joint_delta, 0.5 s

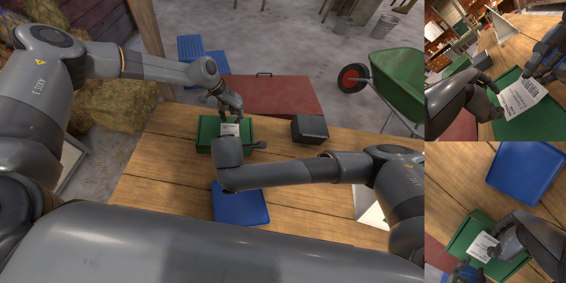R joints 51 38 -88 130 22 -93 -79, 436 -11 112, 91 3 -42, -41 -3 -91, 23, tips 17 27 123, 25 67 124, 6 67 124, -13 40 66. L joints 83 47 -106 80 -36 38 111, 540 0 116, -7 0 -100, -9 100 0, 17, tips 17 -23 123, 26 -69 125, 6 -43 75, -13 -40 67. Torso joints 714. Base. Head 9 59. Camera 117 10 633, 51 8 -86, 15 -99 0

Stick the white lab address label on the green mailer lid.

R508497552481613504459493t501502500i500499500m500498501r500500501 L500502496514494488507539t500529500i503472500m500500500r500500500 B500500500
